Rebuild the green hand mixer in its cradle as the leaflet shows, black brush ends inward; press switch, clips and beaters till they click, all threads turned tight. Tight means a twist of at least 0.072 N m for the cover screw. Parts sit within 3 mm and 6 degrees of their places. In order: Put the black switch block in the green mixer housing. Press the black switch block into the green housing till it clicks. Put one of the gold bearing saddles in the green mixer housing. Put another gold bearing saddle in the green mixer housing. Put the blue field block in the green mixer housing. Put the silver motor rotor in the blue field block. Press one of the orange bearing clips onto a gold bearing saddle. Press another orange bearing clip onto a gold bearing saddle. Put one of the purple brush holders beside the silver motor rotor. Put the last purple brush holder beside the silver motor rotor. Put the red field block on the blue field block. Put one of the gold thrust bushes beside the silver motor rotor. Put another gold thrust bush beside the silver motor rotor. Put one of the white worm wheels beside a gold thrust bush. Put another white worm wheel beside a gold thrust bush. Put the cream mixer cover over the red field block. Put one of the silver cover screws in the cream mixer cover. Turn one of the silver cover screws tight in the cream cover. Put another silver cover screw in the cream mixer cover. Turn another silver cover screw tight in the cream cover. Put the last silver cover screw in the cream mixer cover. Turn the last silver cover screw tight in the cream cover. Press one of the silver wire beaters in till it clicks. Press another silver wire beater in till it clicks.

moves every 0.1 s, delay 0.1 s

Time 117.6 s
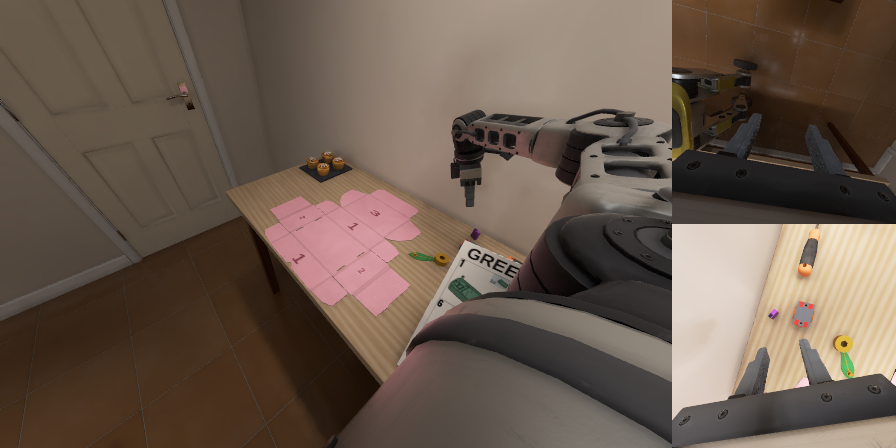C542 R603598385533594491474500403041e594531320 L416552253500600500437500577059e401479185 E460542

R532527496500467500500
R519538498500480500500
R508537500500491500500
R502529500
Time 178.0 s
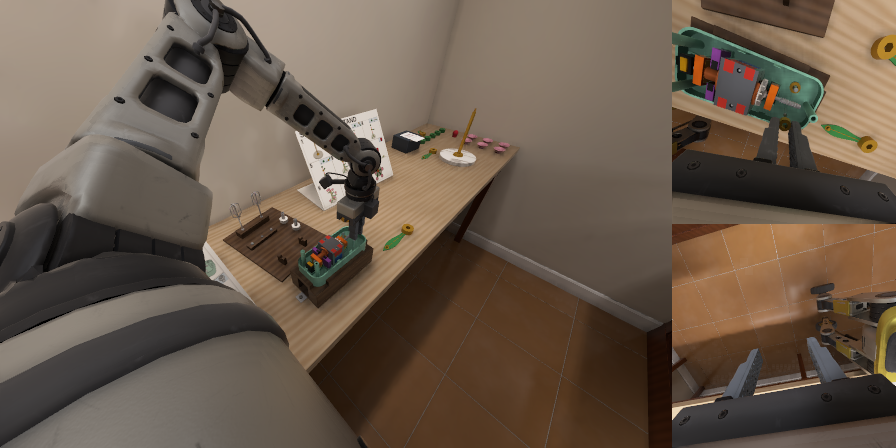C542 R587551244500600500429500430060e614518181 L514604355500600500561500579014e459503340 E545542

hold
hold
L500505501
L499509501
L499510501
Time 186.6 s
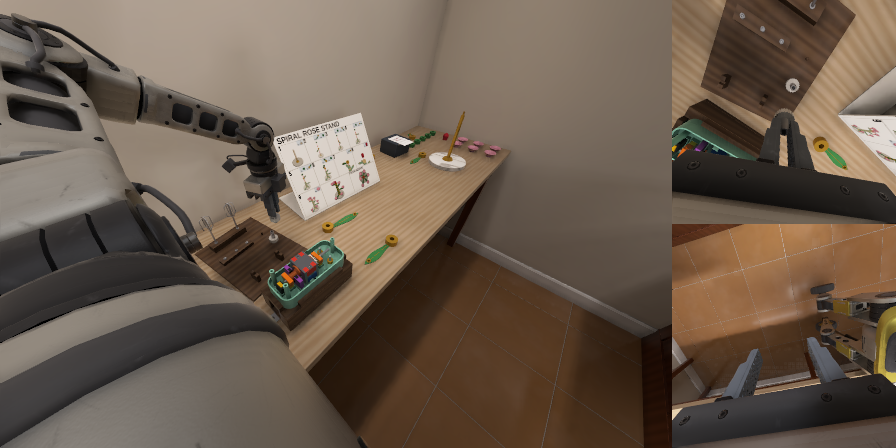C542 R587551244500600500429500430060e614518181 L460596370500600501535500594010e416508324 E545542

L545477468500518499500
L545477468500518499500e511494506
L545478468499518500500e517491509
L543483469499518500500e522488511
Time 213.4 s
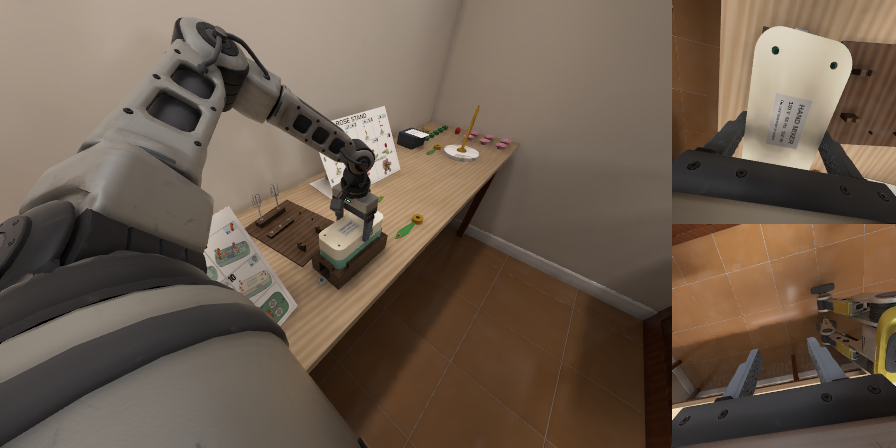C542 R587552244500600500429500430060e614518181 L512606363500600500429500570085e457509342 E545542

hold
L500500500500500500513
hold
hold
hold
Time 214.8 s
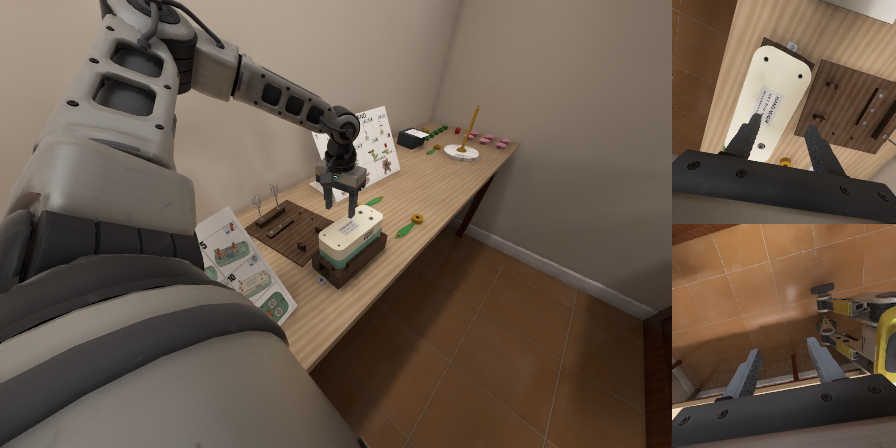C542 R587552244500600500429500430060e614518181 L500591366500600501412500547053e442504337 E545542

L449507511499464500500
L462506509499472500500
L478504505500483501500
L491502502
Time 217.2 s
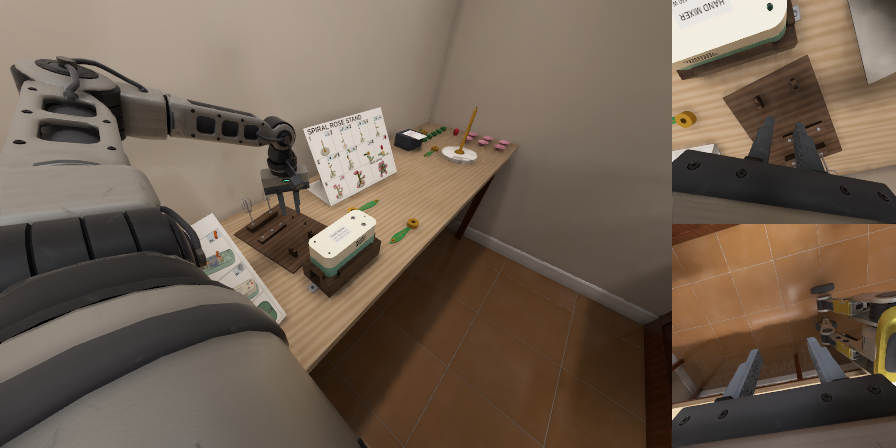C542 R587552244500600500429500430060e614518181 L467599374500600500405500467026e417518328 E545542

L451523512500465500500e498489496
L452528511500467501500e499499499
L459534509500472501500
L475536505500482500500
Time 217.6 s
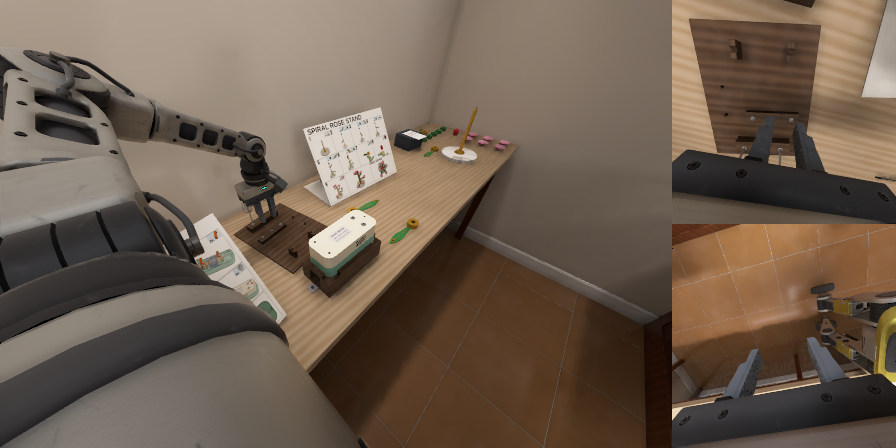C542 R587552244500600500429500430060e614518181 L447609379500600500432500427026e415516326 E545542

L489533502500493500500
L498522500
L500509500500500501500
hold
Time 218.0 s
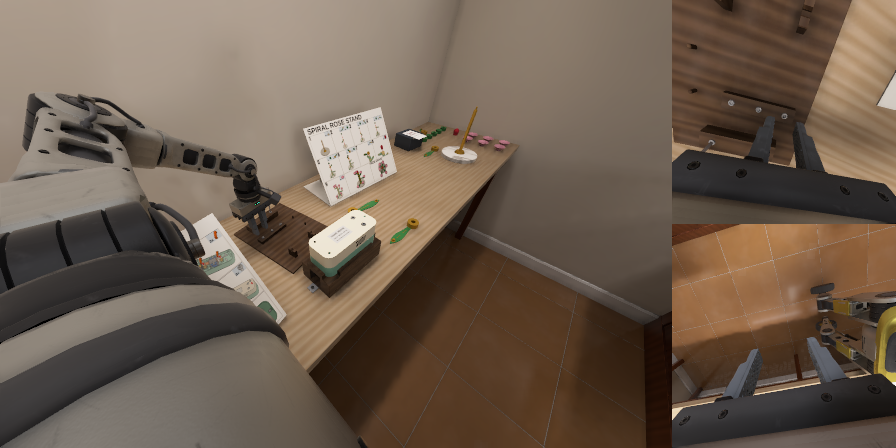C542 R587552244500600500429500430060e614518181 L441622380501600500445500417026e414527326 E545542

hold
L501501499
L501509499
L500517499
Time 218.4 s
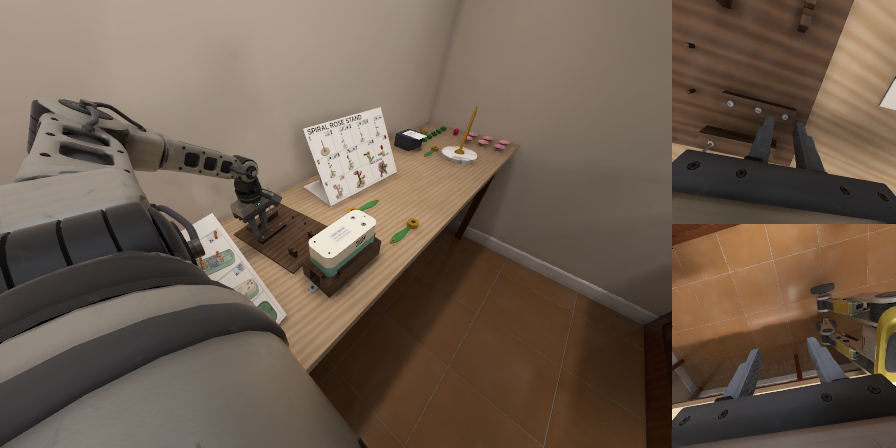C542 R587552244500600500429500430060e614518181 L441623380500600500445500416026e414528326 E545542

L500518499
L500514500
L500508500
hold
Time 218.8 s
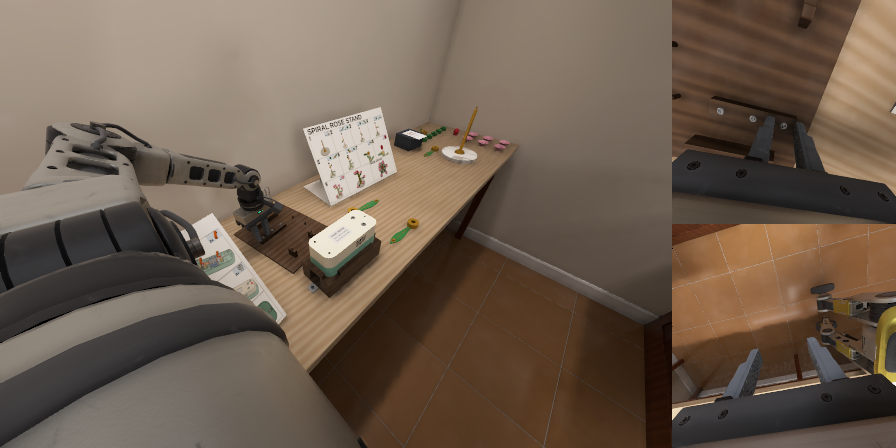C542 R587552244500600500429500430060e614518181 L441629380500600500445500416026e413535326 E545542

hold
hold
L500501500500500500474
hold
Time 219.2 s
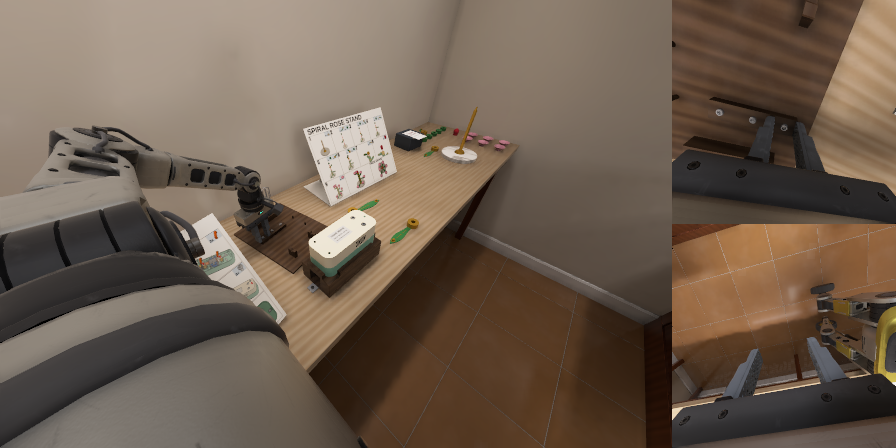C542 R587552244500600500429500430060e614518181 L441630380500600500445500416023e413536326 E545542

hold
hold
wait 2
L500488500
L500474500
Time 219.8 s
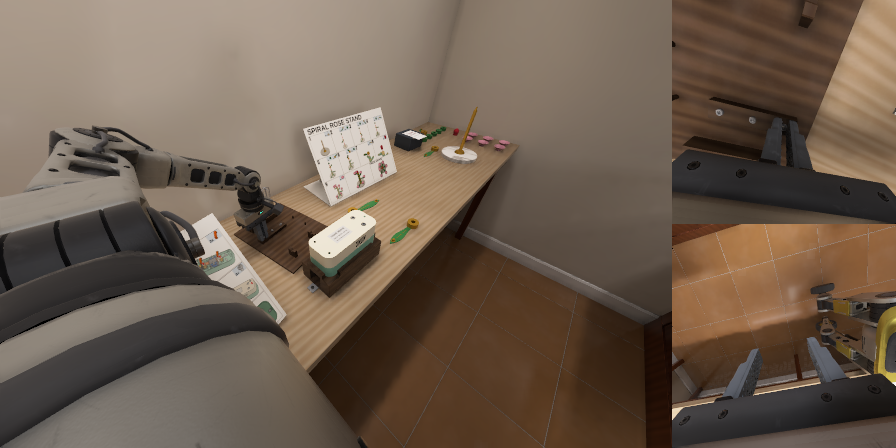C542 R587552244500600500429500430060e614518181 L441630379500600500445500416008e413536326 E545542

L504461498
L509456493500499500500
L523461484499498500500
L537469475499496499500
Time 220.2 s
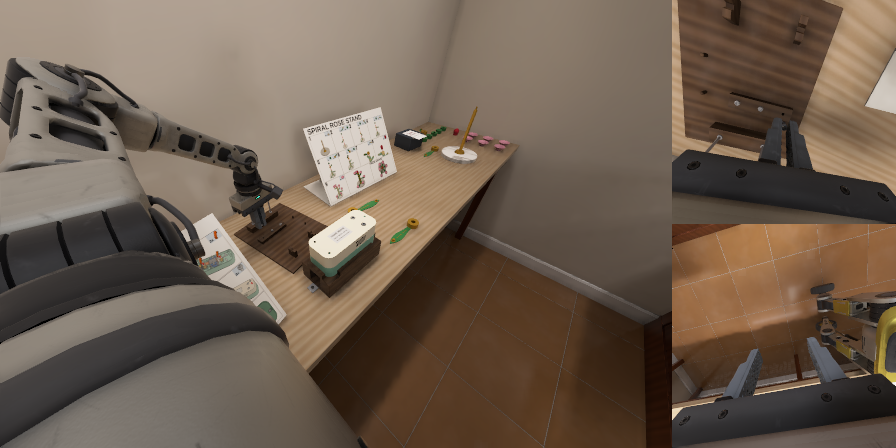C542 R587552244500600500429500430060e614518181 L444613378499600501446500416008e415518327 E545542

L544474470500496500500
L545474470500496500500
L544475469499496500500
L544475470499495499500
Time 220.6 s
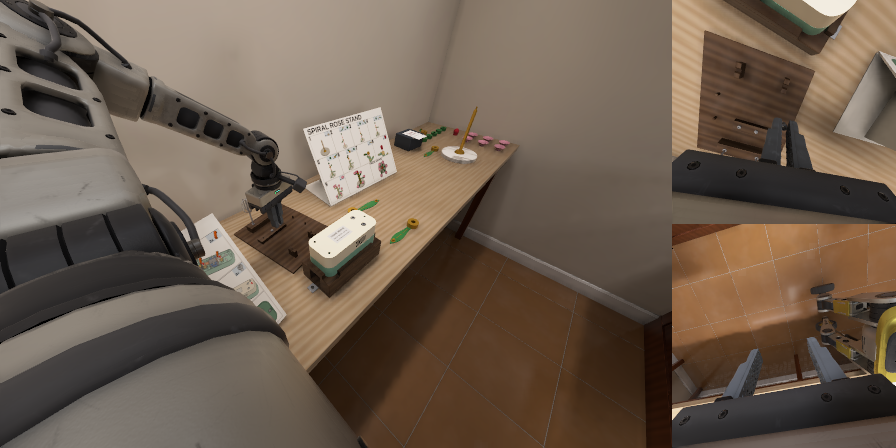C542 R587552244500600500429500430060e614518181 L462601365500600501451500413008e419504326 E545542

L544475470500496499500
L544476471500496500500
L539485474499496500500
L531495479499497499500
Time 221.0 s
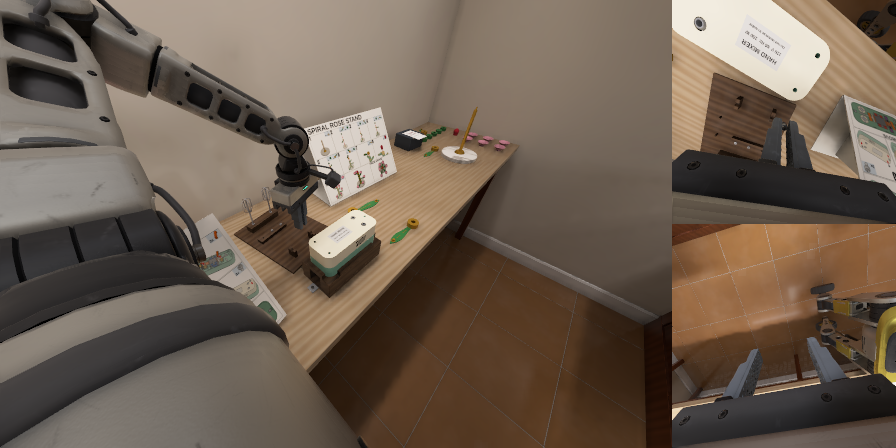C542 R587552244500600500429500430060e614518181 L481591352499600501456500410008e425497326 E545542

L518509488
L506519496
L501515500
L500506501
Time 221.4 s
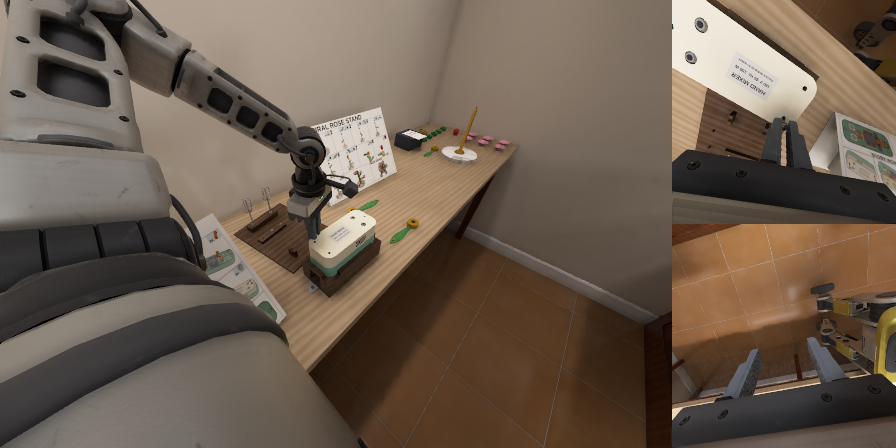C542 R587552244500600500429500430060e614518181 L487596347500600499458500409008e432497330 E545542

hold
hold
L500504500500499500500
L501509500
L501510500
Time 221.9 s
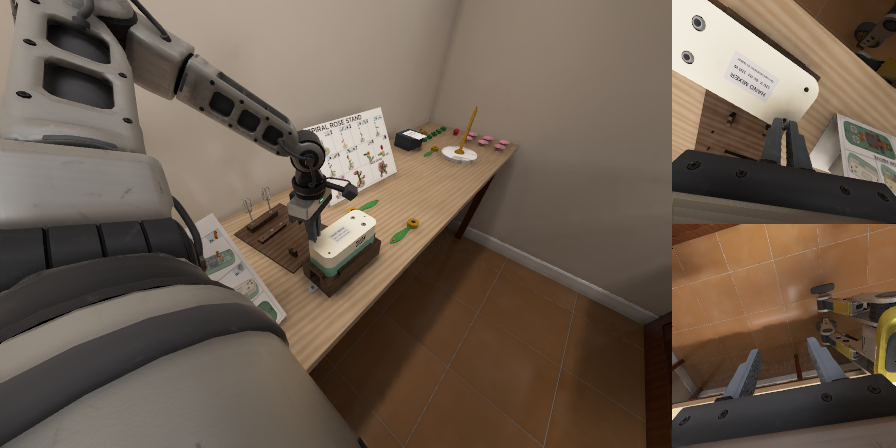C542 R587552244500600500429500430060e614518181 L487597347500600500459500409008e433498331 E545542

L500509500
hold
L500502500
hold
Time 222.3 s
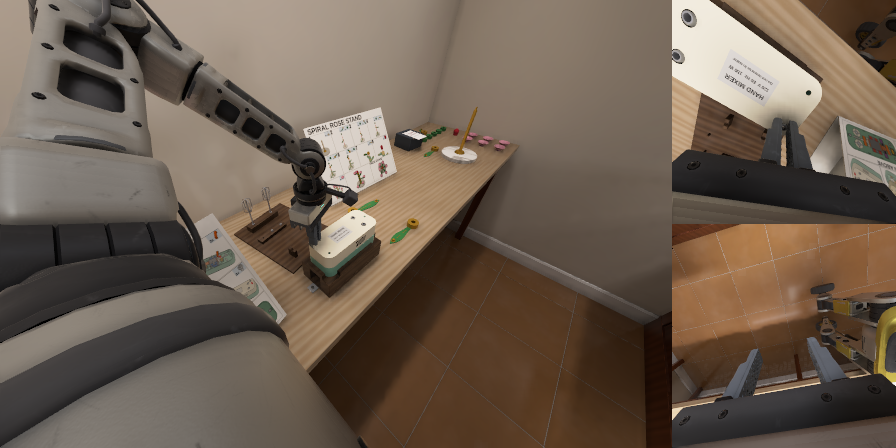C542 R587552244500600500429500430060e614518181 L488600347500600500459500409008e434499332 E545542

hold
L500502500500524500500
L500502500500549500500
L500502500500559500500
L500502500500560500500
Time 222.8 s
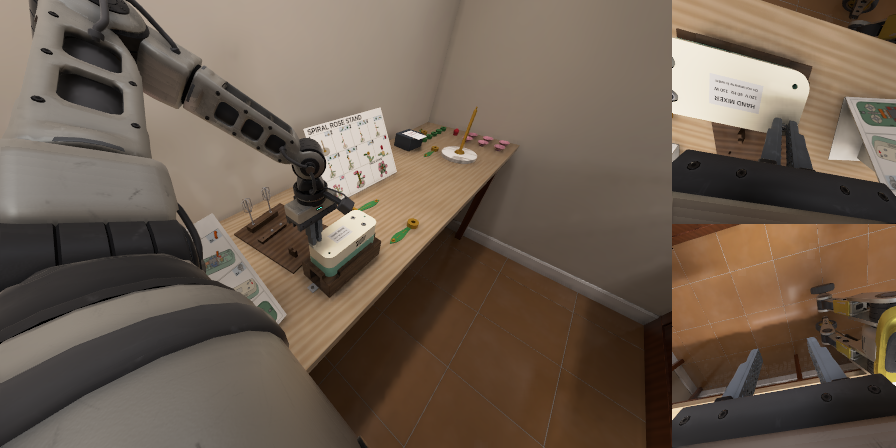C542 R587552244500600500429500430060e614518181 L488600347500600500423500436008e433500332 E545542

L501502500500560500500
L501502500500560500500
L501502501500560499500
L501502501500560499500
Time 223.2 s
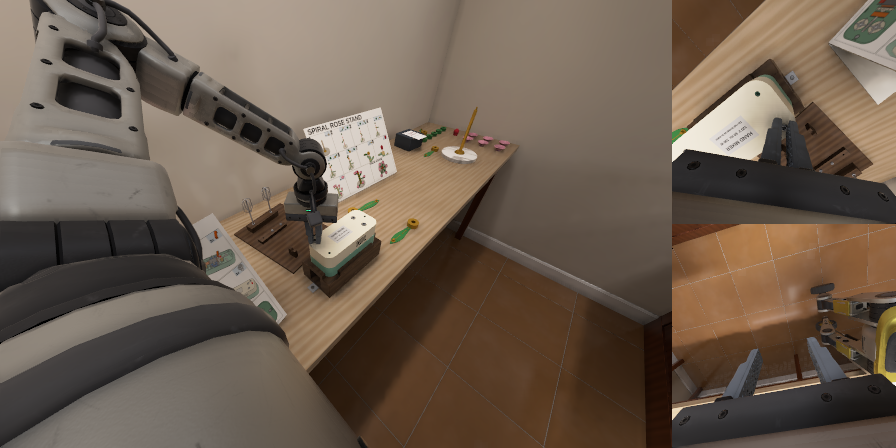C542 R587552244500600500429500430060e614518181 L487600347499600500402499518008e431503333 E545542

L501502501500560499500
L502502500500560500500
L502502500500560500500
L502502500499560499500
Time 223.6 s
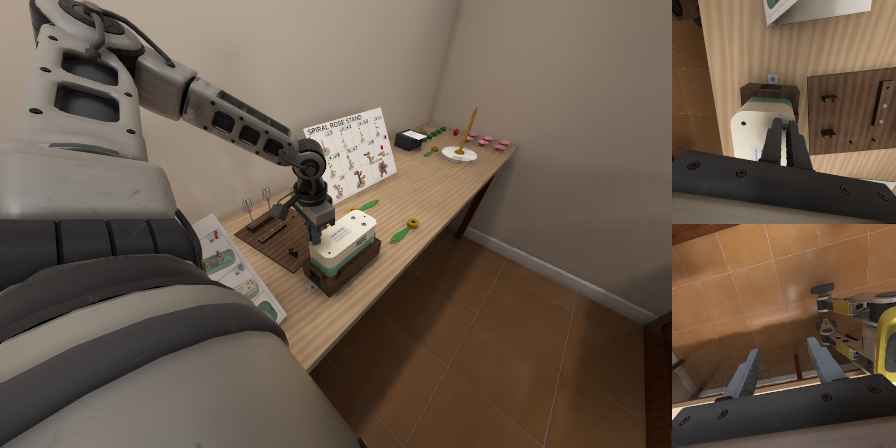C542 R587552244500600500429500430060e614518181 L487600347499600500451499587008e430505333 E545542

L502502500499560499500
L502502500499560499500
L502502500499560499500
L502502500499560499500
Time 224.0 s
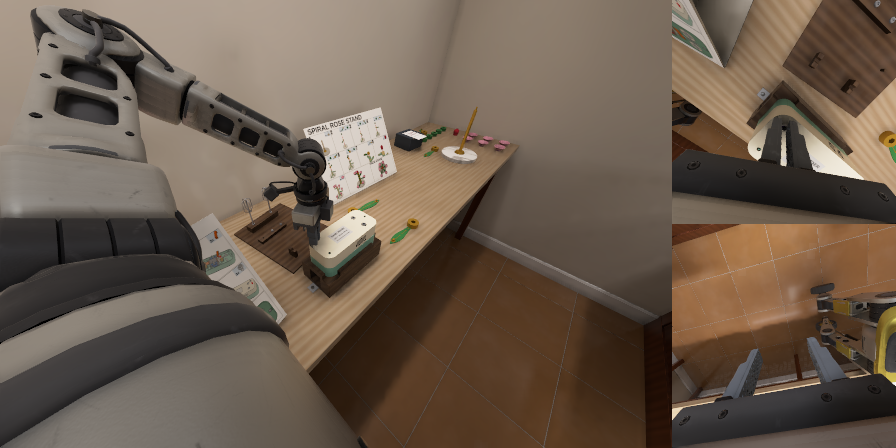C542 R587552244500600500429500430060e614518181 L487600347499600500536500593008e428507333 E545542

L502502499500560499500
L502502499500560499500
L502502499499560500500
L501502499499560500500
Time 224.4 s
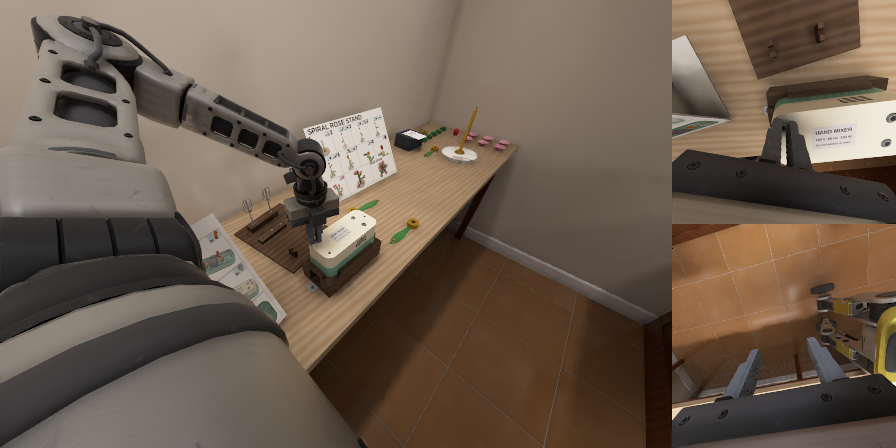C542 R587552244500600500429500430060e614518181 L487600348499600501595500532008e427509332 E545542

L501502499499560499500
L501502499499560499500
L501502499499559500500
L501502499500555500500
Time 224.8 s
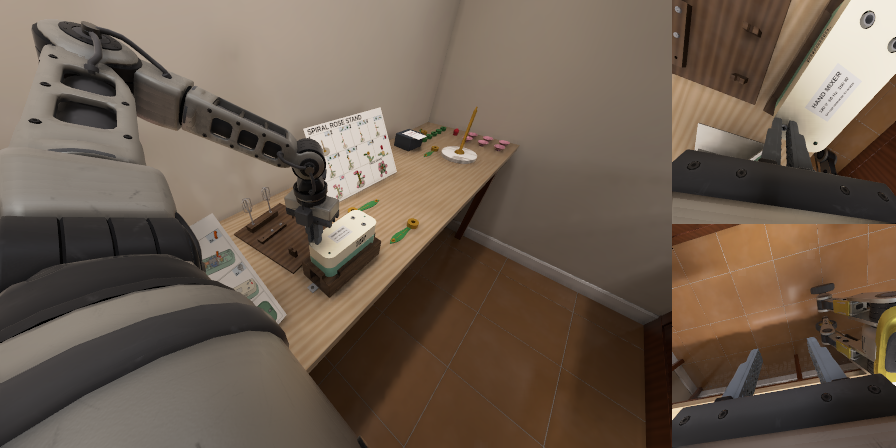C542 R587552244500600500429500430060e614518181 L488600348500600500585500447008e427510332 E545542

L500502499500536500500
hold
hold
hold
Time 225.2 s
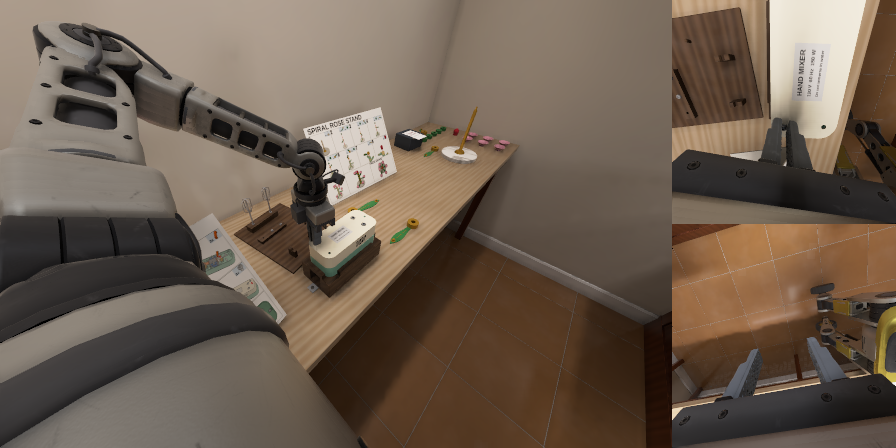C542 R587552244500600500429500430060e614518181 L488600347500600500556500417008e426510332 E545542

L500500500
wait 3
L500500500500500500510
L500500500500500500508
hold
hold
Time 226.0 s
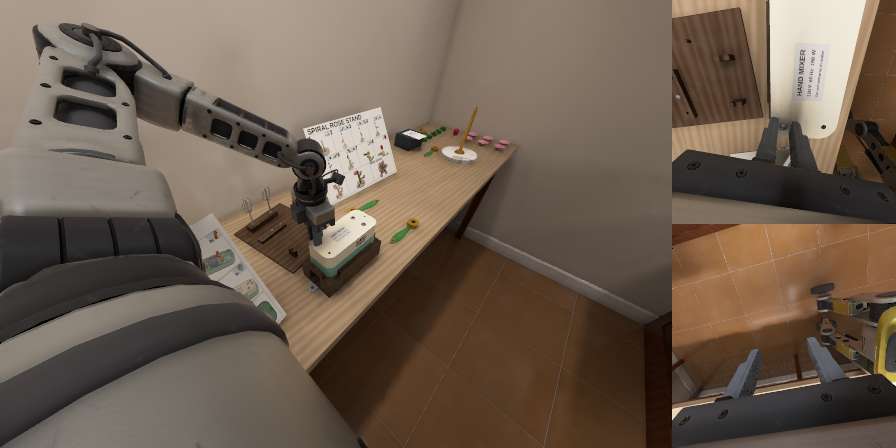C542 R587552244500600500429500430060e614518181 L488600347500600500556500417016e426510332 E545542

L500500500500491500500
L500501499500468500500
L500501499500449500500
L500501499500441500500
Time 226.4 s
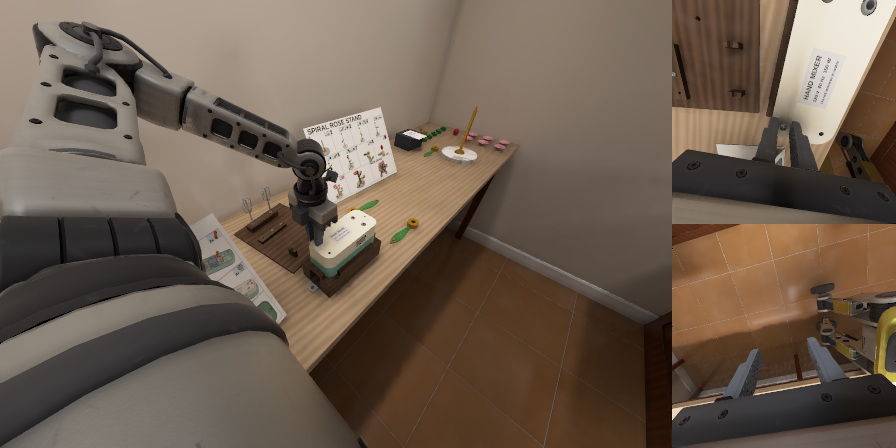C542 R587552244500600500429500430060e614518181 L488600347500600500579500438016e427510332 E545542

L500500500500440500500
L500500500500440500500
L500500501500439500500
L500500500500439500500
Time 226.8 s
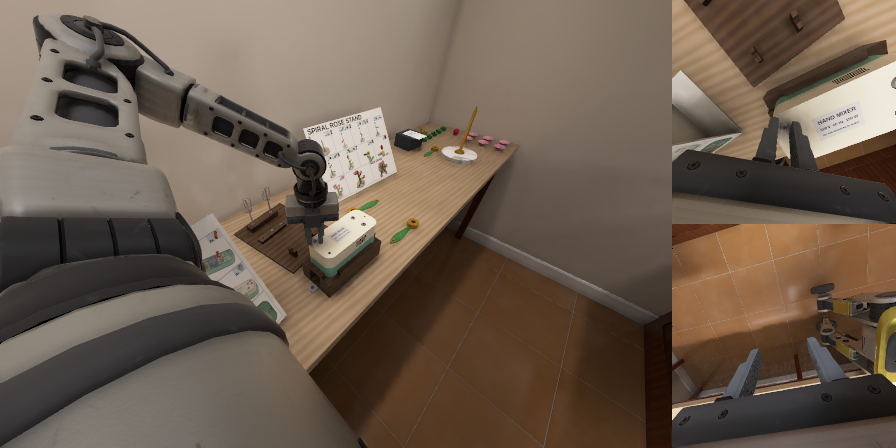C542 R587552244500600500429500430060e614518181 L488600347499600500598501522016e428508333 E545542

L500500500500440500500
L500500500500440500500
L500500500501439500500
L500500500501439500500
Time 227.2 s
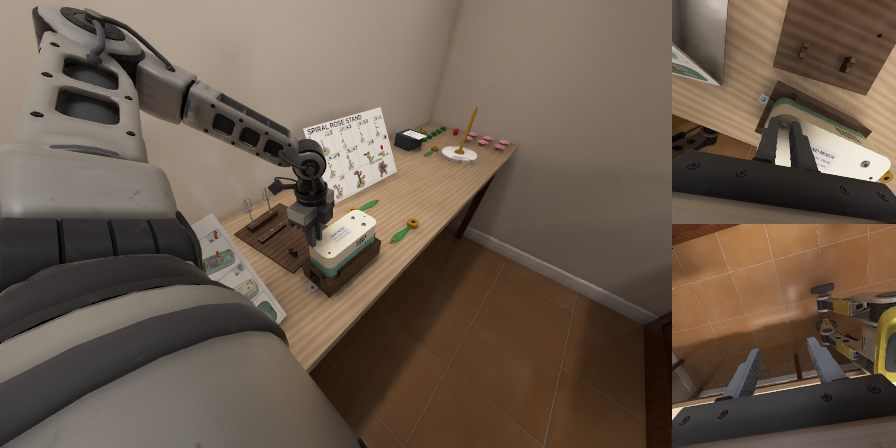C542 R587552244500600500429500430060e614518181 L488600347500600500543501590016e429507333 E545542

L500500500500440500500
L500500500500440500500e500499500
L500500500500440500500
L500500500500440500500
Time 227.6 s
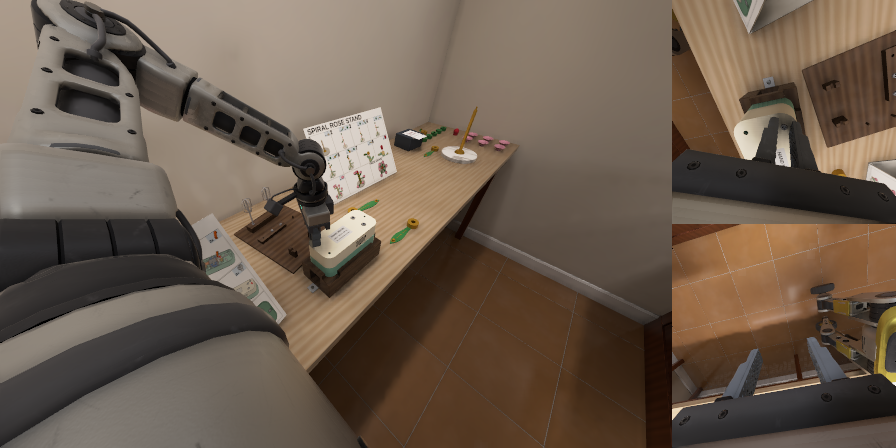C542 R587552244500600500429500430060e614518181 L488600347500600500457500590016e429505333 E545542

L500500500500439500500
L500500500500439500500
L500500500500440500500
L500500500500440500500
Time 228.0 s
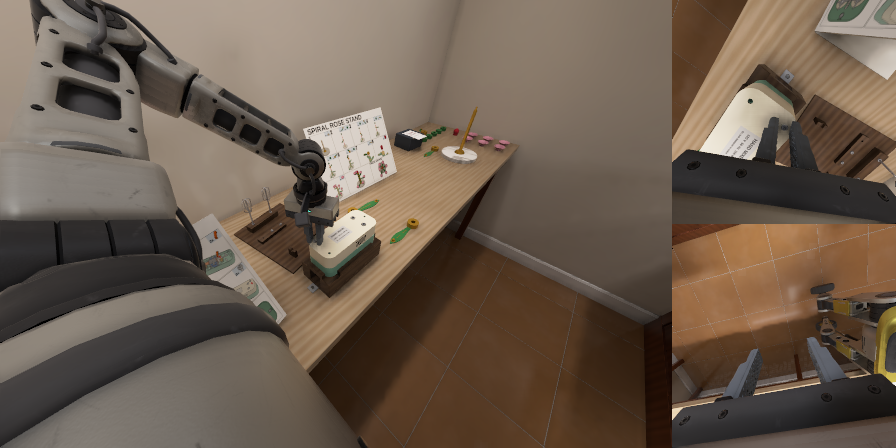C542 R587552244500600500429500430060e614518181 L488601347500600500402500522016e430504332 E545542

L500500500500440500500
L500500500500439501500
L500500500500439501500
L500500500500440500500
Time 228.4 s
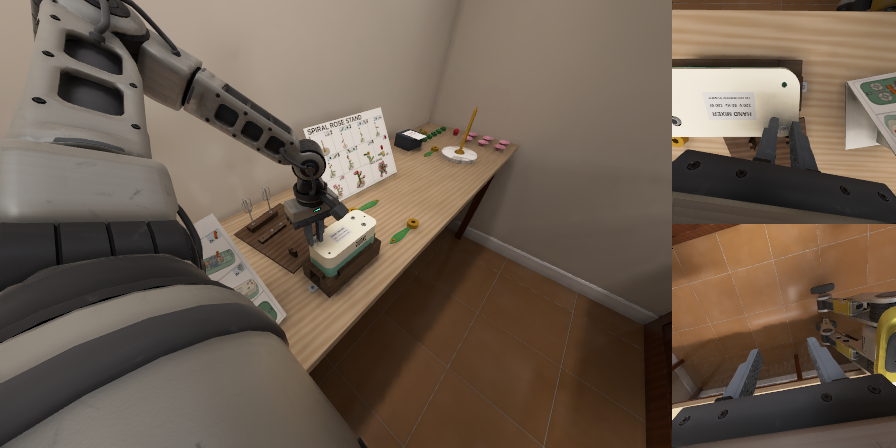C542 R587552244500600500429500430060e614518181 L488600347500600500422500438016e433501332 E545542

L500500500500447500500
L500500500500463500500
L500501500500477500500
L500500500500483500500
